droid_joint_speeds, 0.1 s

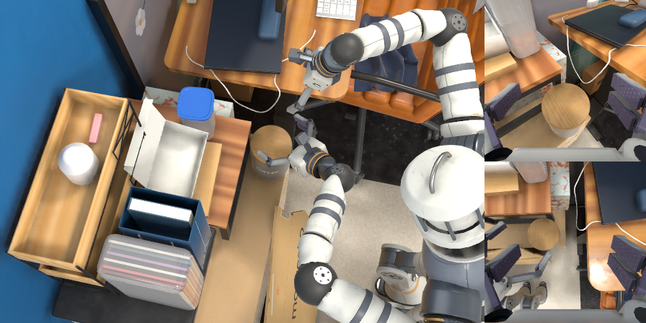R joints 169 68 65 110 97 85 42, 465 -335 894, 42 -1 -91, -4 -100 0, 120. L joints 129 -11 75 91 32 59 94, 488 -242 791, 72 -52 -47, -58 -81 1, 120. Torso joints 313. Camera 397 367 2205, 11 -35 -93, -98 -22 -3

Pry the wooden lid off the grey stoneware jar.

[-0.03, 0.10, 0.19, 0.12, -0.09, 0.06, 0.06, 0.00, -0.03, 0.02, 0.10, 0.02, -0.08, 0.09, -0.10, 0.00, -0.087]
